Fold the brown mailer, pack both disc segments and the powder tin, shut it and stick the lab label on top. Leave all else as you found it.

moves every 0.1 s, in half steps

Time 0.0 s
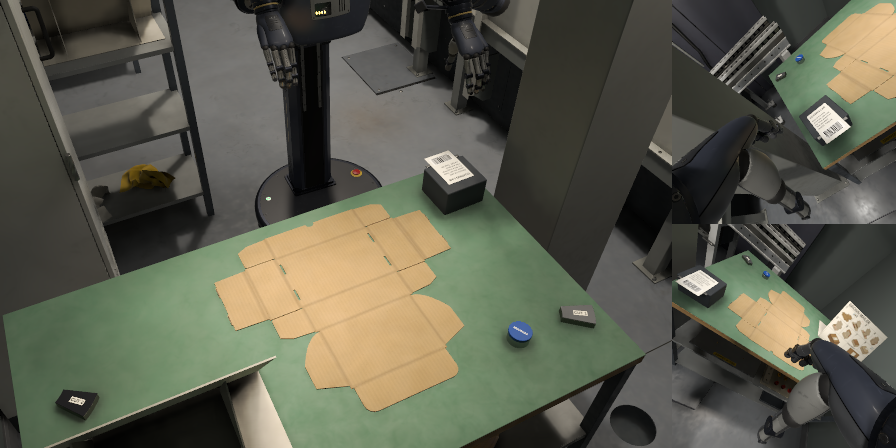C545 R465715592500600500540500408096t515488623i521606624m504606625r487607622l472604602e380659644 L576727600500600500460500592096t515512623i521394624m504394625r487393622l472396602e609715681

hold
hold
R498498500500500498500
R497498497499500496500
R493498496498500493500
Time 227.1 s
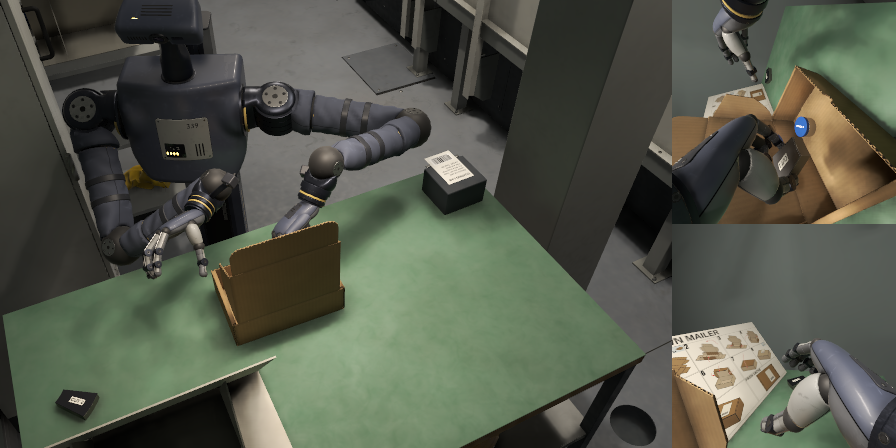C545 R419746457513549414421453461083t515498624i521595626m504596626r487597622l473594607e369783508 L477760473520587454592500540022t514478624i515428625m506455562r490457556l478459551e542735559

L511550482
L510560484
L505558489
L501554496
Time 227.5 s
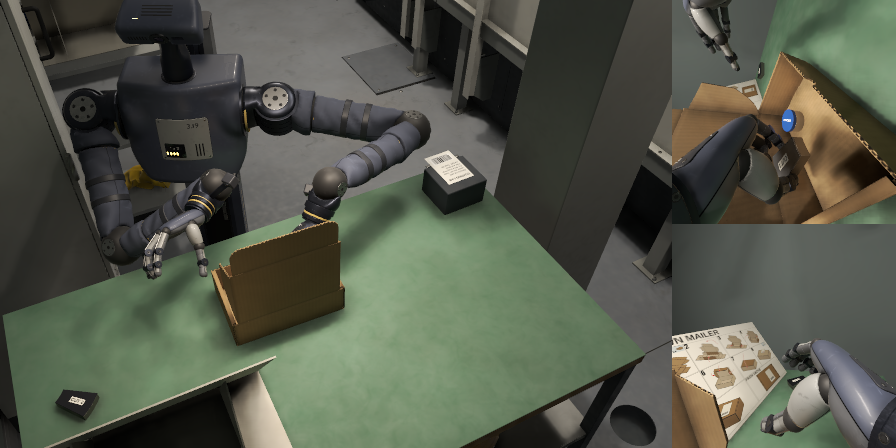C545 R419746456513549414421453461083t515498624i521595626m504596626r487597622l473594607e369783508 L479772469520587454592500540022t514478624i515428625m506455562r490457556l478459551e542738559

L500550502
L500540502
L500530502
L500522502
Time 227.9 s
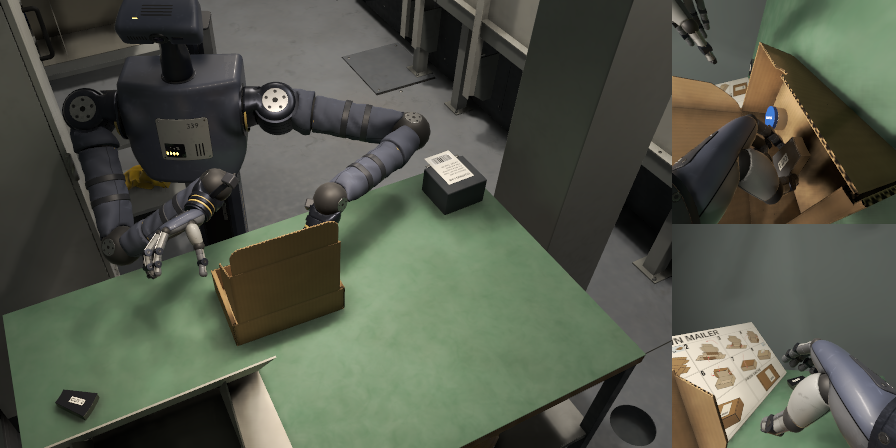C545 R419746457513549414421453461083t515498624i521595626m504596626r487597622l473594607e369783508 L479782469520587454592500540022t514478624i515428625m506455562r490457556l478459551e542739560

L500518502
hold
hold
hold
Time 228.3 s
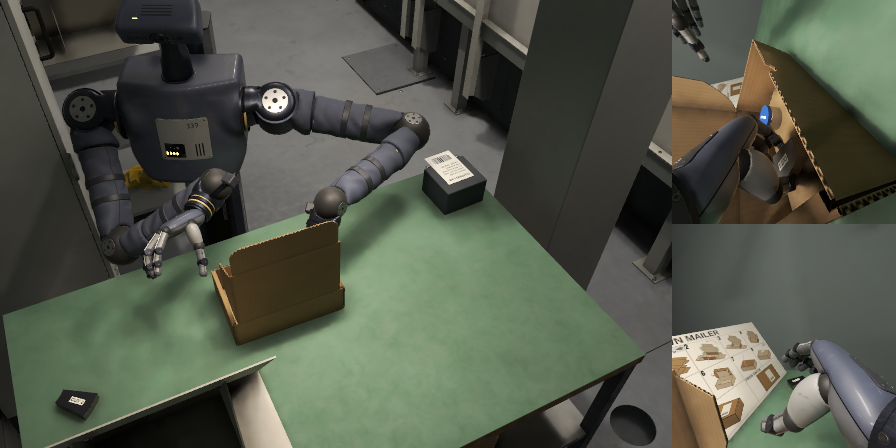C545 R419745457513549414421453461083t515498624i521595626m504596626r487597622l473594607e369783508 L479785469520586454592500540022t514478624i515428625m506455562r490457556l478459551e542740561

L498502500t504467489i506538485
Lt501488498i502514498
Lt500501500i500499500
Lt500501500i500497500
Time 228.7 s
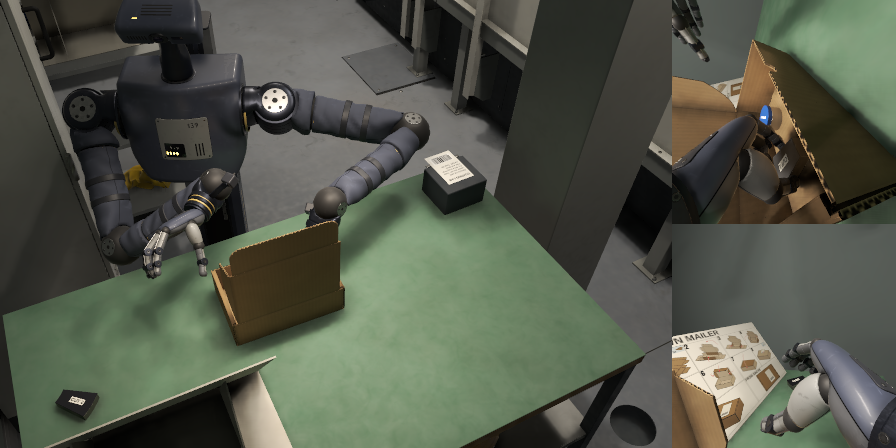C545 R419745457513549414421453461083t515498624i521595626m504596626r487597622l473594607e369783508 L478785469520586454592500540025t514481624i515427625m506455562r490457556l478459551e542740560

Lt500502500i500496500
Lt500503499i500496500
Lt501509500i500490500m500501505r500502504l500500503
Lt501507500i500489500m500502507r500501503l500501503
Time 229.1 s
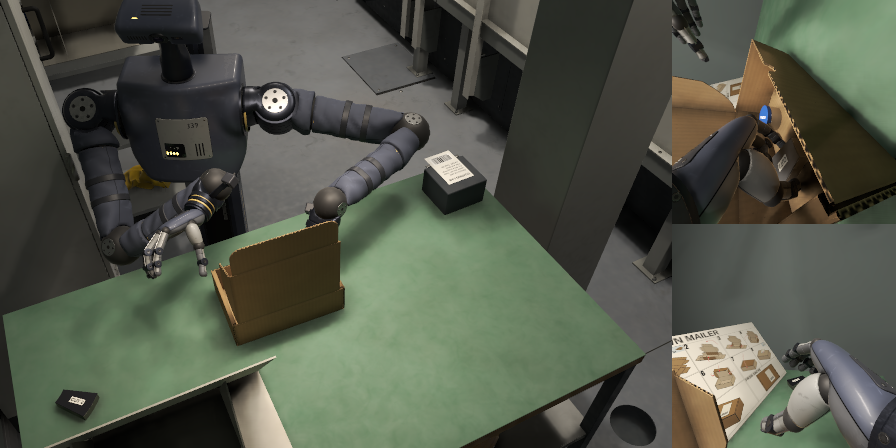C545 R419745457513549414421453461083t515498624i521595626m504596626r487597622l473594607e369783508 L478785469520586454592500540034t514486624i515419625m506456565r490458558l478459552e542740560

Lt501504501i501491500m500501508r500502507l501502506
Li500497500m500500506r500501504l500501503
L500494500t500499500i500503500m500500505r500502506l501501505
L500474500t500491499i500508500
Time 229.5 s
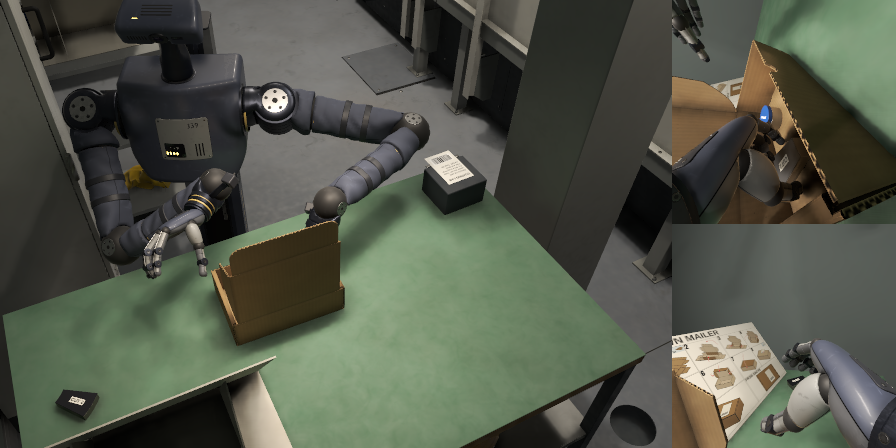C545 R419746457513549414421453461083t515498624i521595626m504596626r487597622l473594607e369783508 L478784469520587454592500540037t515488624i515416625m506457573r490460564l479461558e542740560

L500458500t501478497i501520498m500500499r500500501l501500500
L500468500t503467492i503532493m500500497r500500497l500500497
Lt500508501i500496500m500500501r500500501l500500501
Ll500500502
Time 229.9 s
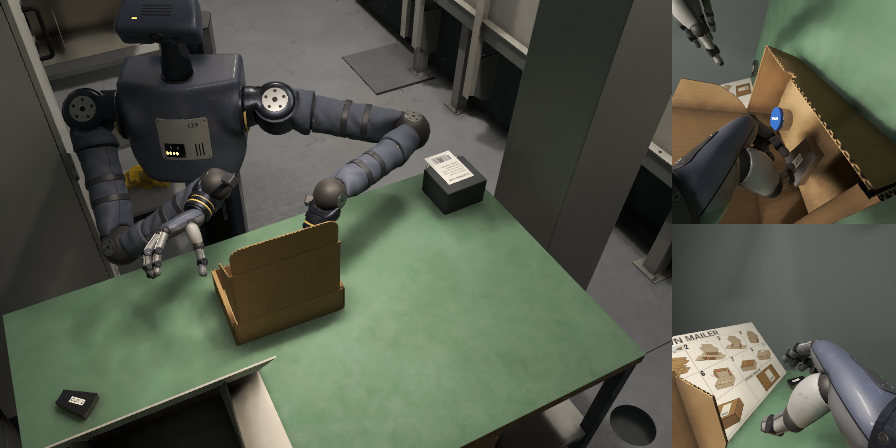C545 R419745457513549414421453461083t515498624i521595626m504596626r487597622l473594607e369783508 L479779469520586454592500540012t516472623i516432624m506457572r490460564l479461558e542739560

Lm500500502r500500502l500500502
Lm500500501r500500501l500500501
L499484506t500504500i500497500
L495450513t500508500i500493500
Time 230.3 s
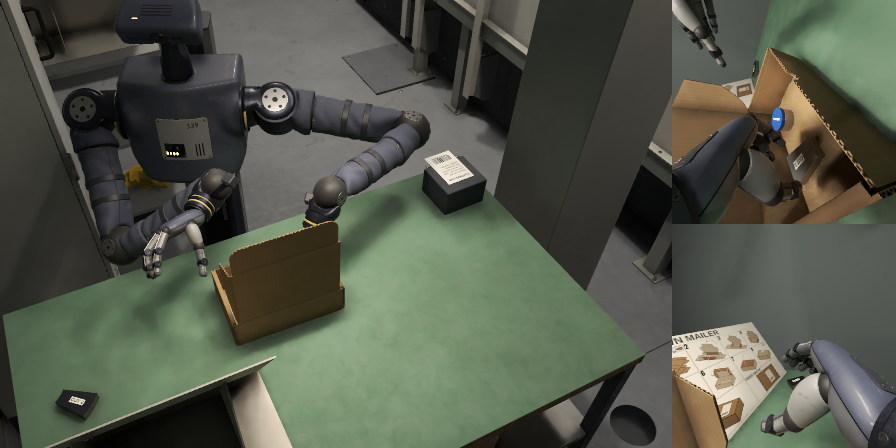C545 R419746457513549414421453461083t515498624i521595626m504596626r487597622l473594607e369783508 L479777470520587454592500540035t515488625i515419625m506457574r490460566l479461560e542738560

L492424525t500507500
L491418543
L499428562502500500500i500498500
L512446575502496500500
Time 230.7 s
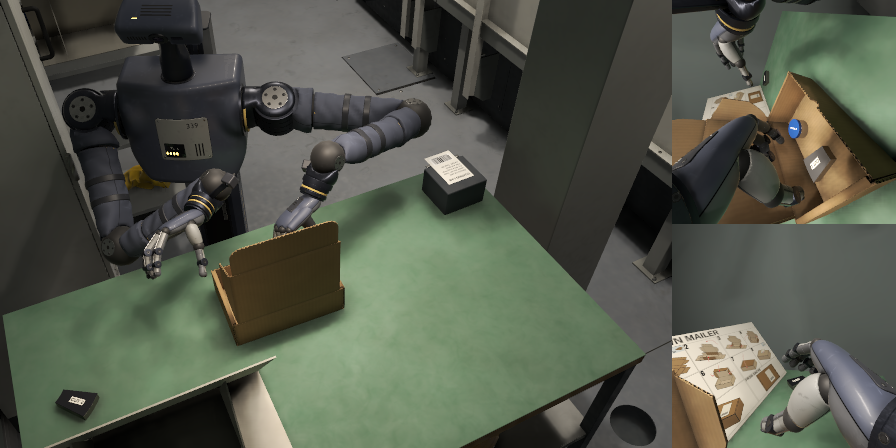C545 R419746457513549414421453461083t515498624i521595626m504596626r487597622l473594607e369783508 L478759481520587454592500540045t515495625i515412625m506457574r490460566l479461560e543733566

L516460566503486503500
L511468536508476508500
L505474505510470511500
L501480488510466511500
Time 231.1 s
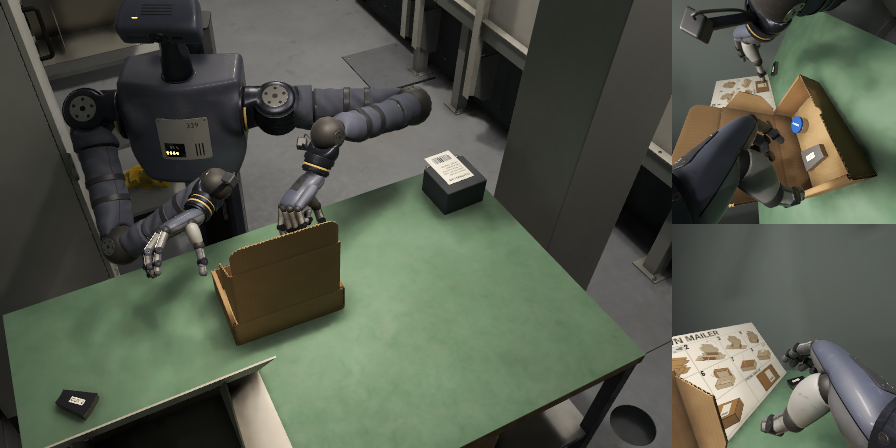C545 R419745457513549414421453461083t515498624i521595626m504596626r487597622l473594607e369783508 L480753488523590463582503557045t515495625i515412625m506457574r490460566l479461560e543730573

L500480484510466509500
L500478484510466509500
L500478484510466511500e495506447
L498480483508466510500e494500449
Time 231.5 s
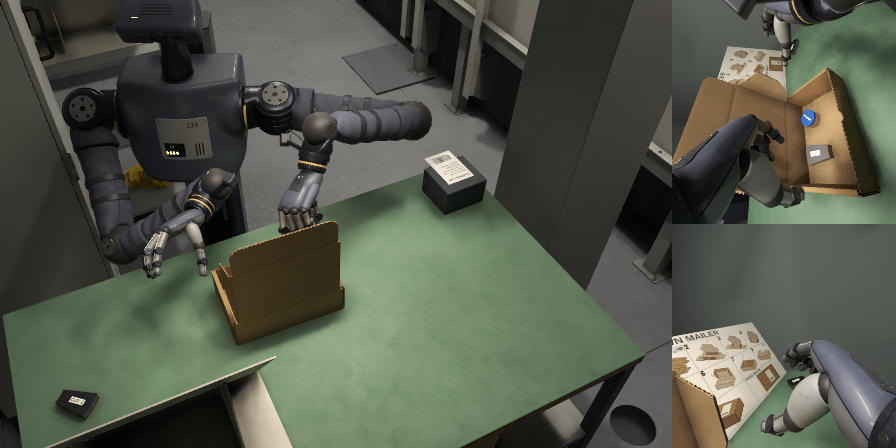C545 R419745457513549414421453461083t515498624i521595626m504596626r487597622l473594607e369783508 L480748484523594476564503577045t515495625i515412625m506457574r490460566l479461560e542732562

L499480481508466508500e493500447
L499480481510466509500
L500480484510466509500
L500480484508466508500
